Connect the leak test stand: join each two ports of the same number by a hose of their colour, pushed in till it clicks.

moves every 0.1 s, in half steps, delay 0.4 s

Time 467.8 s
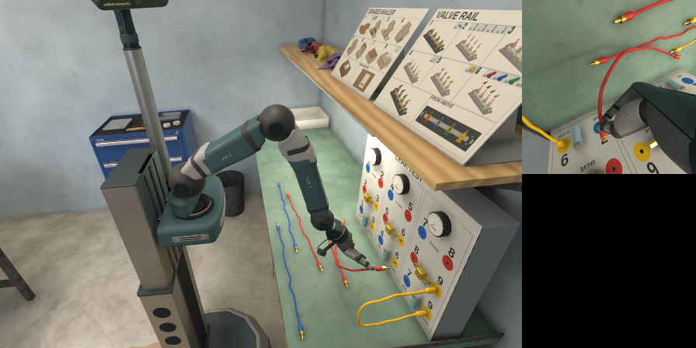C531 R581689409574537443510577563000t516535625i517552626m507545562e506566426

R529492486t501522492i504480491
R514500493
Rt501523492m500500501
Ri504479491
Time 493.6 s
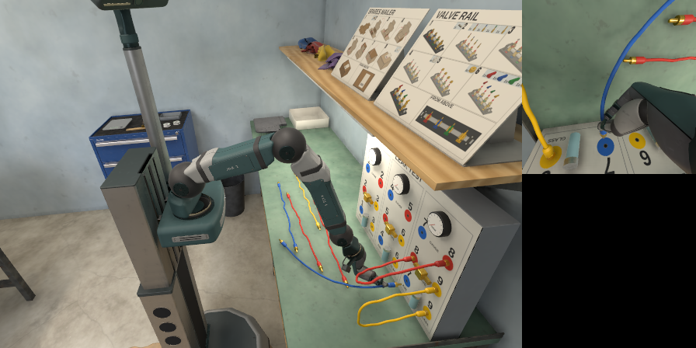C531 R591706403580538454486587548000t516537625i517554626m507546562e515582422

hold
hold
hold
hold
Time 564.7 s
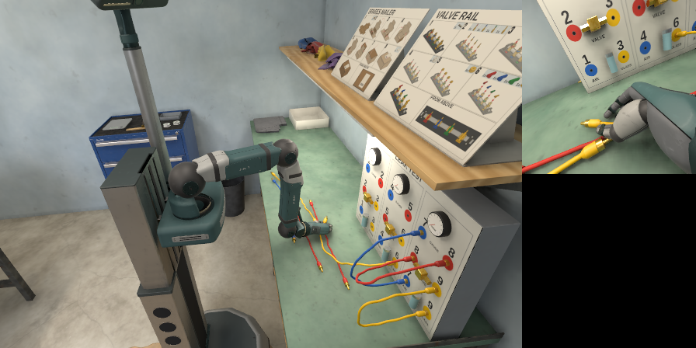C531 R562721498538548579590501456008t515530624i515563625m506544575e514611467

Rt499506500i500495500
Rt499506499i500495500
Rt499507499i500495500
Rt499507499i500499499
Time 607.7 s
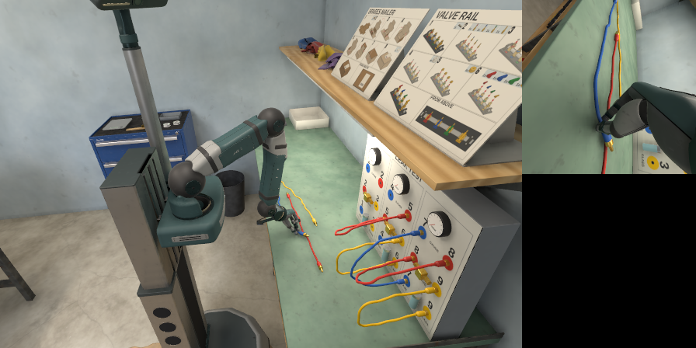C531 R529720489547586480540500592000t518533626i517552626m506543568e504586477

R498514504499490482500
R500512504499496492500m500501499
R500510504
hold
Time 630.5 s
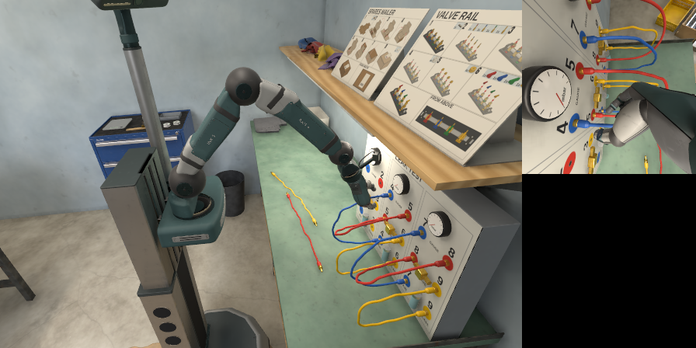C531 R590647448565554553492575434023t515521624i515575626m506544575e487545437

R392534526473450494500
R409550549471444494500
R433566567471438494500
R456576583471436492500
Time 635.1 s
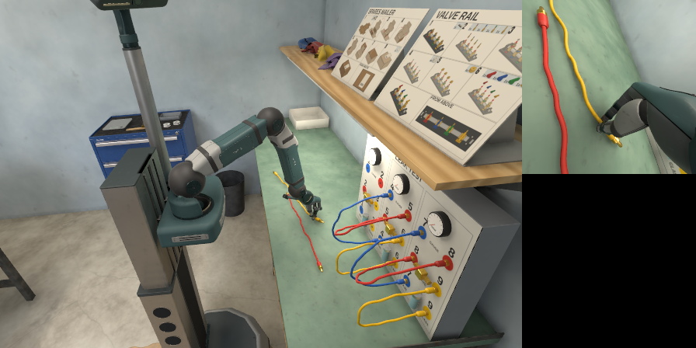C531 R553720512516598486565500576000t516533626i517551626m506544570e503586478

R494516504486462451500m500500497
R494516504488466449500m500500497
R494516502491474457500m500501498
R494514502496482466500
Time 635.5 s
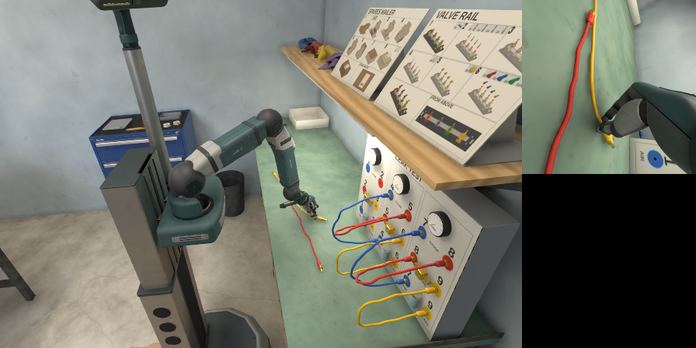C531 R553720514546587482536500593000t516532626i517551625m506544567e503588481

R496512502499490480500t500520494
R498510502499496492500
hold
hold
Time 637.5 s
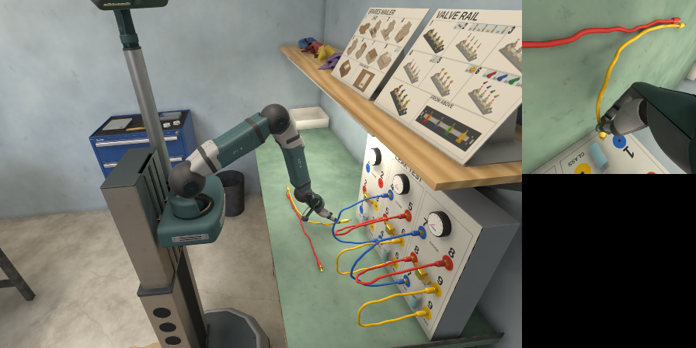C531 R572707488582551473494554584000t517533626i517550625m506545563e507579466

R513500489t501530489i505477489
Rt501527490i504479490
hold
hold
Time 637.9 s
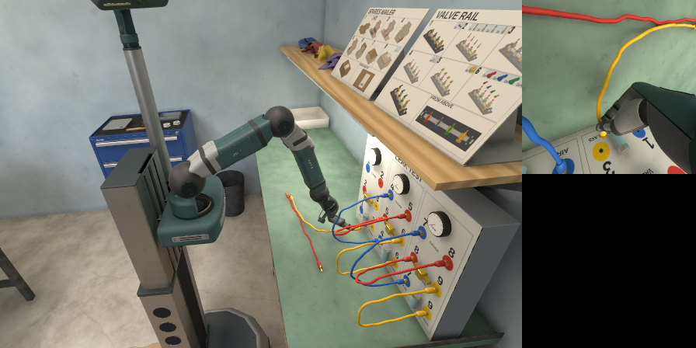C531 R583706473580551469482569570000t517534626i517550625m506545563e510579458

Rm500500501
hold
Ri504478490
hold
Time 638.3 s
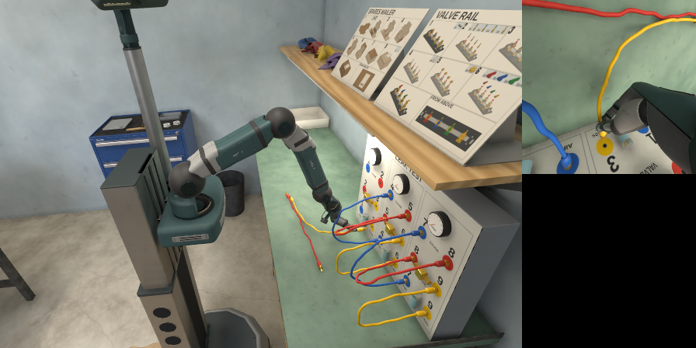C531 R585705471580551468483569570000t517534626i517551626m506545562e511579457

R502502502502502500500
R506500504506506498500
R511498507508510497500
R513498507510510497500
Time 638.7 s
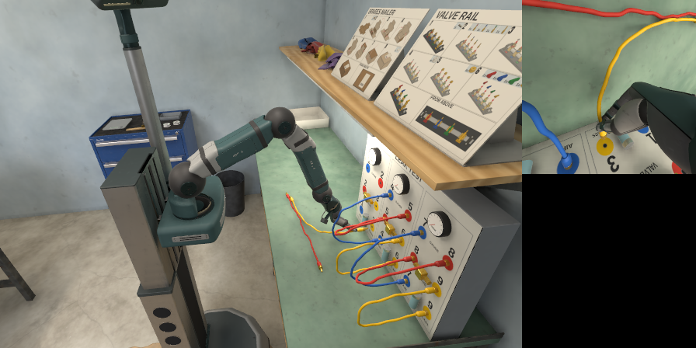C531 R585705471580551468483569570000t517534626i517551626m506545563e511579457

R512500505508508497500
R508500503
R506500502
hold
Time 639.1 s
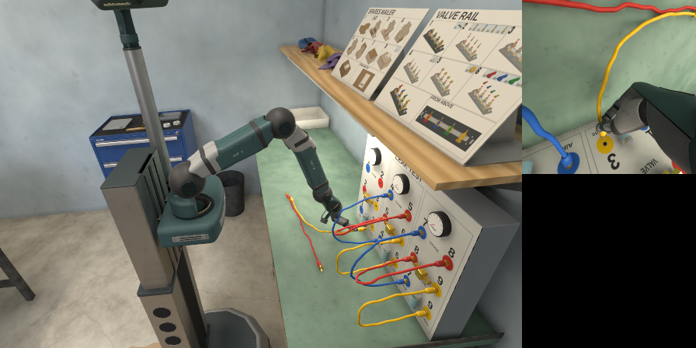C531 R586705472579551467487567573000t517534626i517551626m506545563e511580457

R500502500
hold
hold
R502500500
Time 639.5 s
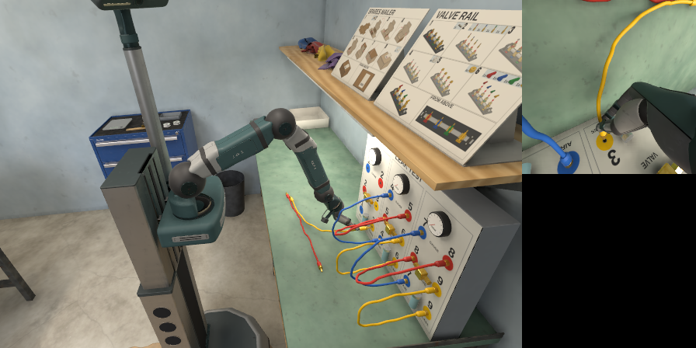C531 R588705473578552466491565576000t517534626i517551626m506545563e511580458

R504500502
R508500501
R508502501
R510500501
R510498503
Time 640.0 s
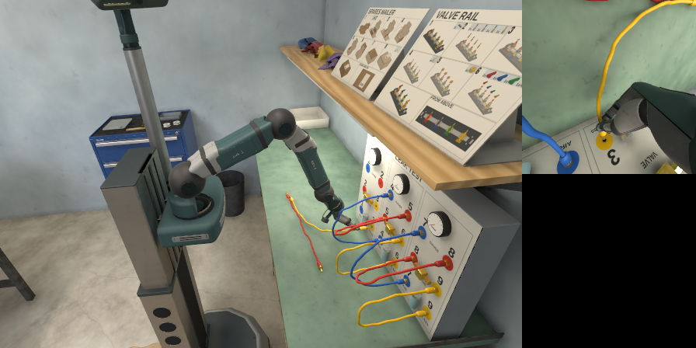C531 R588705473578552466490565576000t517534626i517551626m506545563e511580458

R512498505
R517500507
R520500505t501531488i505475488
R524500504t501534486i505471485
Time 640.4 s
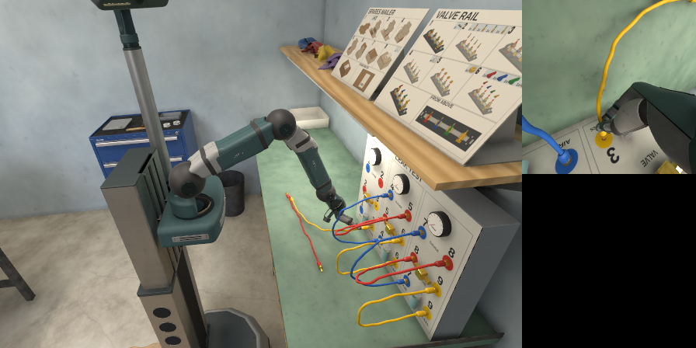C531 R590704473578552466490565576000t517534626i517551626m506545563e511581458

R524502504t502538483i506468482
R528500504500500498500t503541480i507465479
R530500506t503544477i508462476
R532500506t504546476i509461475
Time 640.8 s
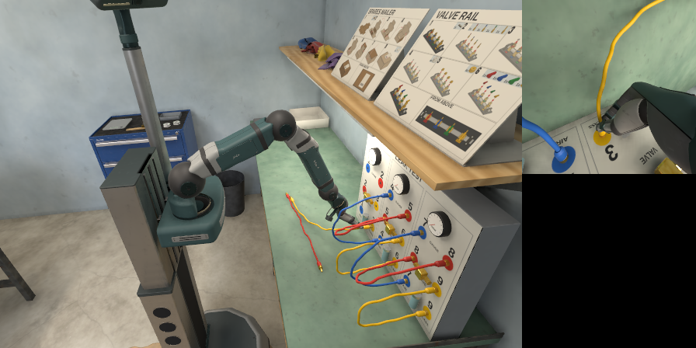C531 R592704474578552466490565576000t517534626i517551626m506545563e512582458

hold
hold
R525498506
hold
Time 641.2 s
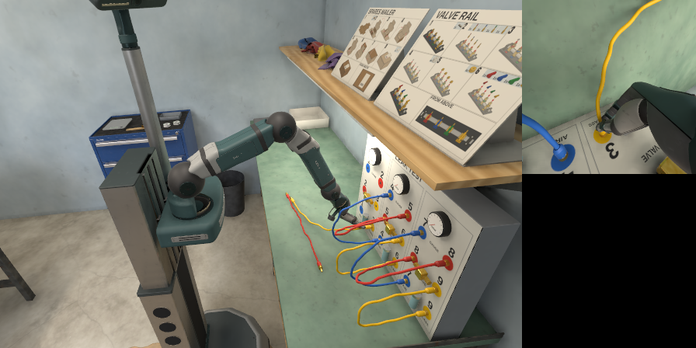C531 R594704474578552465490565575000t517534626i517551625m506545563e512583458

R523498506t504545476i509462475
R516498505t502533485i505474486m500499503
R508498505t500507495i501500497m500498507
R502496506t498489498i498521501m500499507
R492494507500498498500t498486498i498522499m500500506
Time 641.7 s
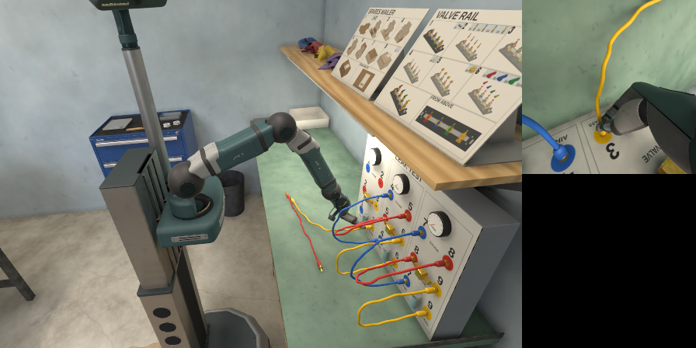C531 R594704474578553465490565576000t517535626i517551625m506545563e512584458

R464494507500496500500t497484500i498521500m500500505
R438492504500496500500t499492500i499508499
R408484507502496500500t500498500i500501500m500500502
R384480510508502501500m500500501
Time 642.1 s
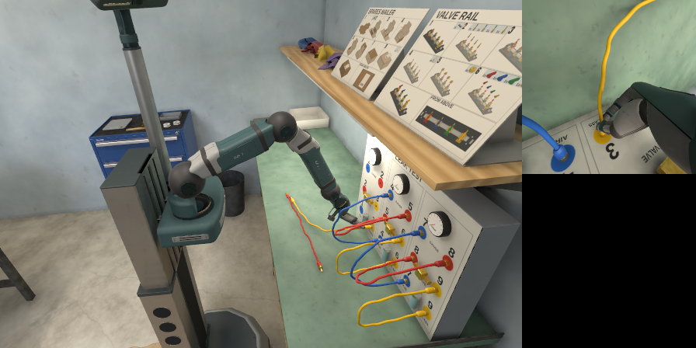C531 R594704474578552465491565576000t517535625i517553625m506543567e512583458

R381480517525522508500
R389480520539544513500
R398482527549558519500
R404482537554560522500
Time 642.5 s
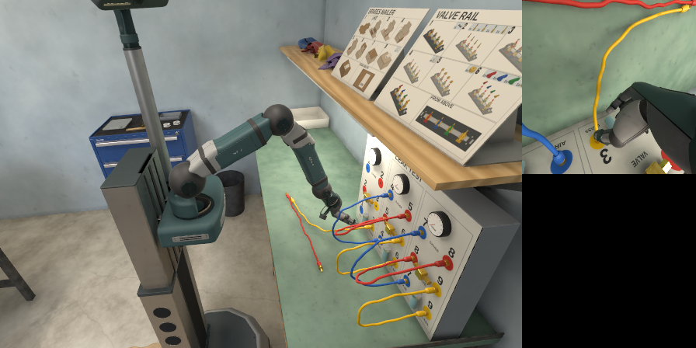C531 R586702475579552467489565576024t515520624i515574625m506543573e508576459

R416486556554560524500
R427492575554558526500
R444500592554556528500
R457502601554556528500
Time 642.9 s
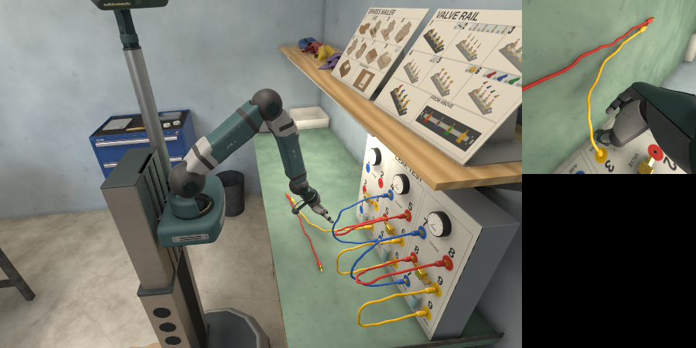C531 R559697479566566463506544590022t515521624i515573625m506543574e500565462

R461502603554556530500
R461504603552556532500
R461506603553556534500
R461510601551554536500
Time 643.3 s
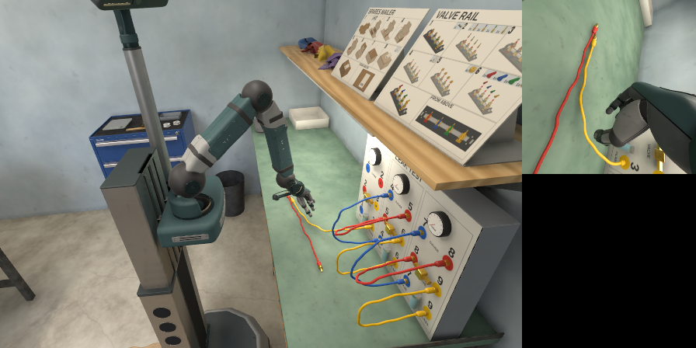C531 R544695491541586469536516592022t515521624i515573625m506543574e493560468

R463520595549554537500
R466534585547552537500
R476548560536542529500
R484556533526530520500
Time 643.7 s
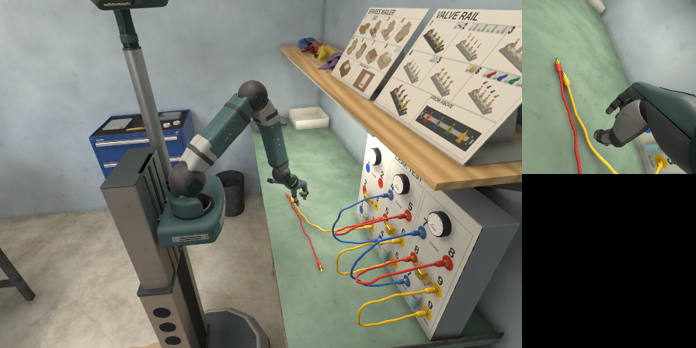C531 R535696515510600498572494569022t515521624i515573625m506543574e490562476

R493550513515516511500
R496536504
R498518500
hold
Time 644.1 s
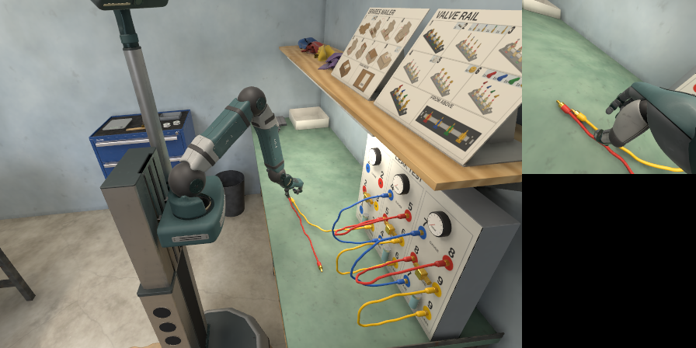C531 R527702533490595529592498539022t515521624i515573625m506543574e489570485

hold
R505504508t500504500i500496500
R507506520500498500500
R508512533500496500500t500504500
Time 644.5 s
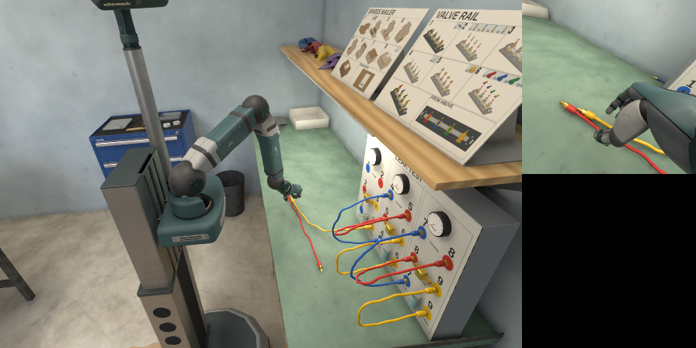C531 R526710535488593536595500532022t515521624i515573625m506543574e491578489

R509516541500496500500t500504500i500497500
R509528537500496500500i500497500
R508536527500496500500t500503500i500497500
R505536516i500497500
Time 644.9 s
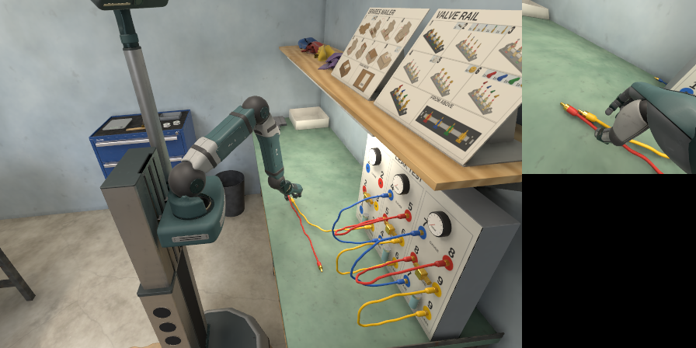C531 R527710537488593536595500532018t515523624i515570625m506543574e491578489

R502528506t501507498i501493498
R506516504t500501500i500498500
R514506503t501512497i501490497m500500499
R518502505500502500500t502522492i503479492m500500497
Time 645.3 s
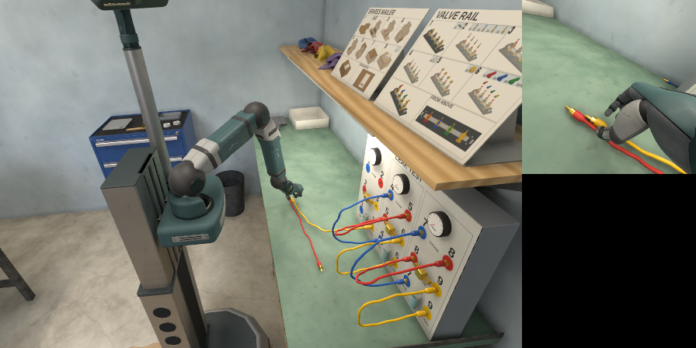C531 R529715544487593535594500535013t515527624i516567625m506543574e491585492

R518502505t500502500i500498500m500501500
R516502505500502500500t499489503i498510504m500500502
R518504505t498486504i497514505m500500502
R518502505500502500500t498488503i499507502m500500501
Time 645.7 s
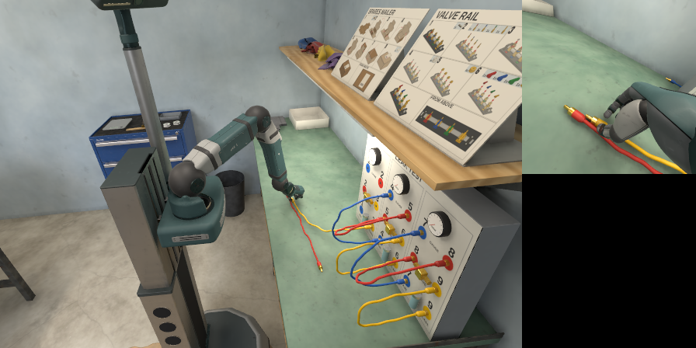C531 R530719546487593535594500535006t516532623i516562624m506543574e492588493

R516504503t498493501
R508504497i500499499
R499506492t498500500
R499506482500502500500t498502500
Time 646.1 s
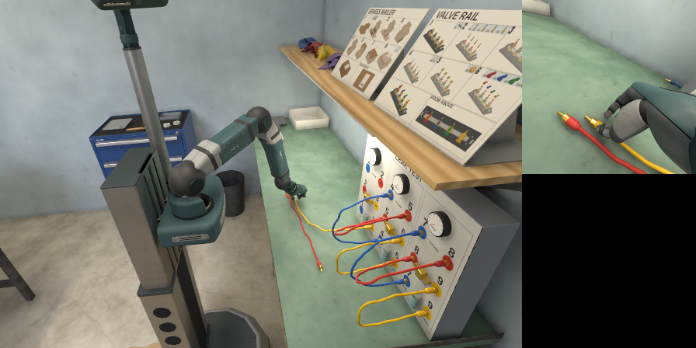C531 R534718547487593535594500534011t516528625i515565626m506543574e493589493

R504506476502504500500t499503500
R506508477502504500500t500504499
R507512481500502500500t501504499
R503514490
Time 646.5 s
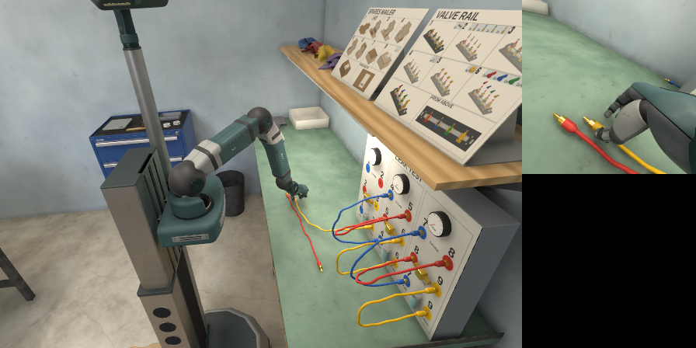C531 R535718547487593535594500533015t515523625i515564625m506544574e493590492

R502512496500500500500
Rt500501500
R502506500
hold
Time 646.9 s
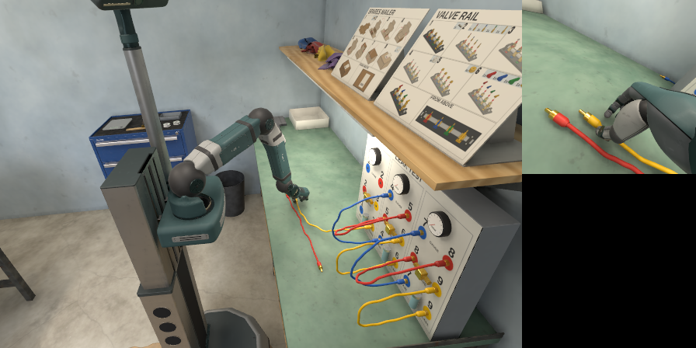C531 R536720542489593536595500531011t515528624i515564625m506544574e495590491

Rt499501500
hold
Rt499505500i501496500
R502506494500502500500i500496500
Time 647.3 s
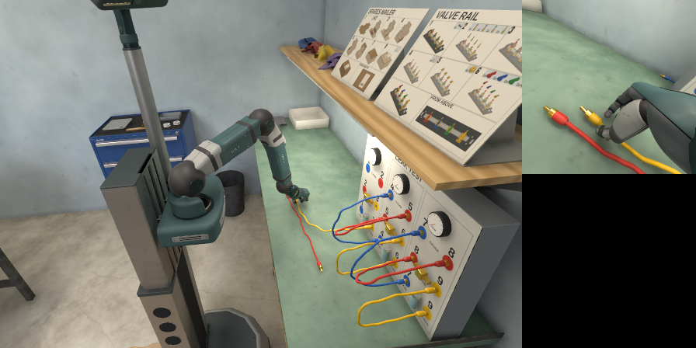C531 R536720542489593536595500530010t516529624i515564625m506544574e495591491

R505506488502504500500i500496500
R505506490508510501500t498505500i500496500
R501506492516516505500t498505500i500496500
R499508492527526506500t498505500i500496500
R499510492537532507500t498506499i500496500
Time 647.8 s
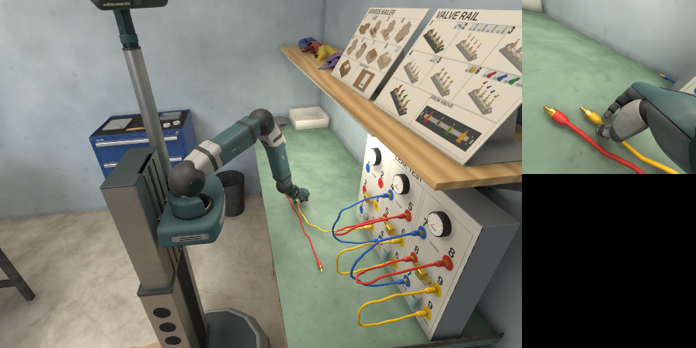C531 R536720542488593536595500530008t516530625i516562625m506544574e495591491

R499510492544534505500t499506499i501496500
R497512492548532505500t499506500i501495500
R497514492550528500500i501494500
R497514492550524498500t499501499i501493499
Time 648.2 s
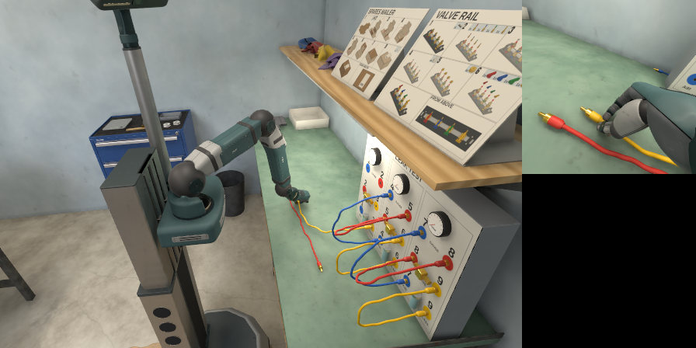C531 R537720540491588547598500519000t516535625i516557625m506544574e496592490

R498514494544518499500t499508498
R500512496534512498500t499513496i501490497m500500498
R500508498518506499500m500500497
Rm500500497
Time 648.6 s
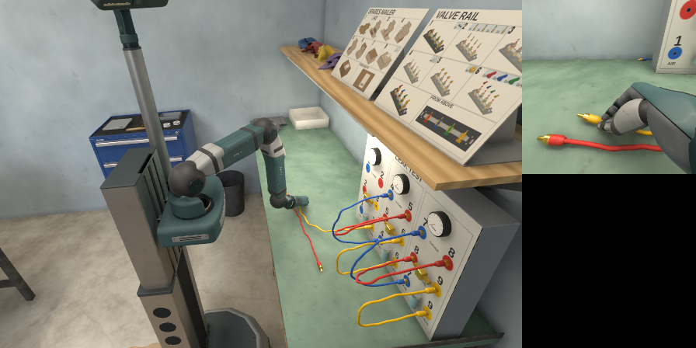C531 R537721540501568573600501497000t517537626i516555627m506544574e498601491

Rt499513496i502490497m500500497
Rt499514495i502489496m500500497
R500502500t499516495i502488496m500500497
R500490500t499517495i502487495m500500497
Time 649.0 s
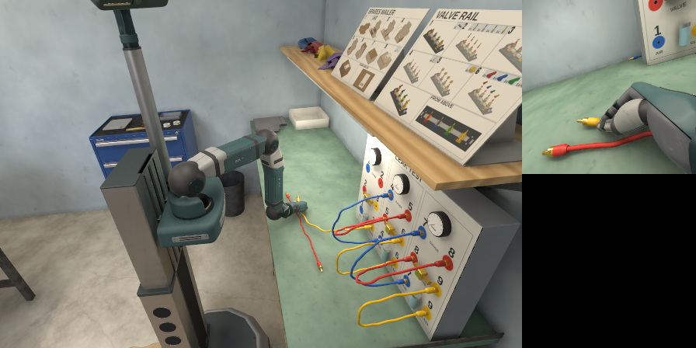C531 R537721540509549587599501489000t517537626i516553626m506544573e499611492

R502472496502502502500t499517494i502485494m500500499
R509444483505508510500t500518494i503484494
R516424467507516520500t500519493i503482493m500500499
R526422448512524529500t500520493i503481493
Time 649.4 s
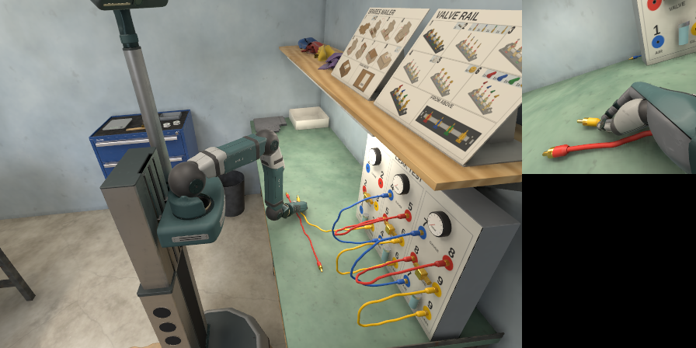C531 R537721540509549587599501488000t517537626i516554626m506544569e499611492

R535432431517534537500t500521492i503480492m500500498
R540446419519540539500t501522492i504479492
R544454411519542539500t500523491i503479491
R543460407519544537500t501523491i500480491
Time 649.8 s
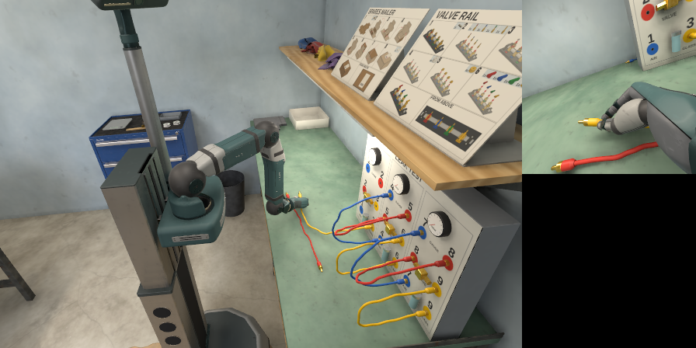C531 R538711536511547588598509483000t517538626i516554626m506544568e499599489

R543462407521546537500t504524490i504479490m500500501
R544464409521546535500t504525490i504477490
R546462409521548535500t504526489i504476489
R546460409520548533500
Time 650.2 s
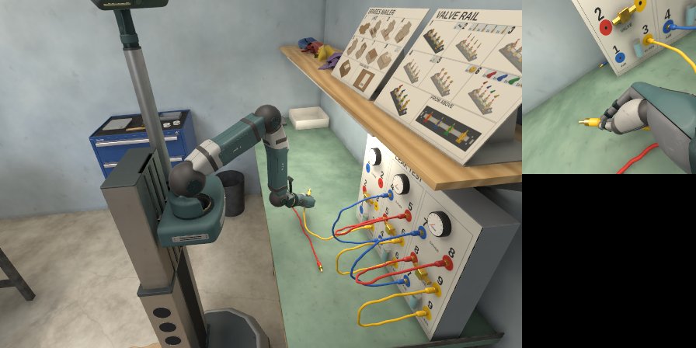C531 R545699523521541589587533465000t515540625i518551626m506544566e501582479

R546462409520550533500t504528488i504475488
R552464410520550531500i505474487m500500499
R558466414520550529500t504529487i505473487
R567472421520550527500t504530486i505472486
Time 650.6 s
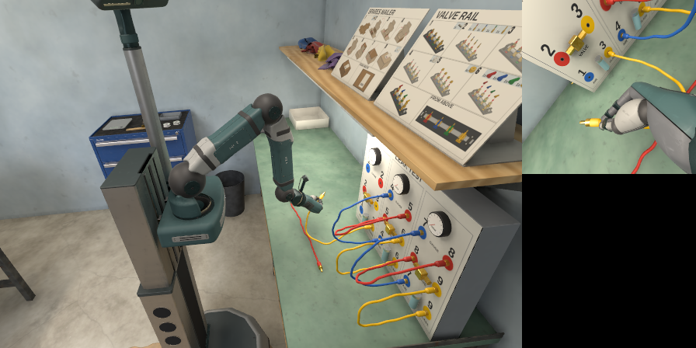C531 R556690502542535584556562446000t514540625i517552626m506544567e501570467

R573480431518546523500t505531485i506471485
R570488447511530515500t505532485i506470484
R561494462502516506500t505533484i506469483m500501499
R544498475500508500500t506534483
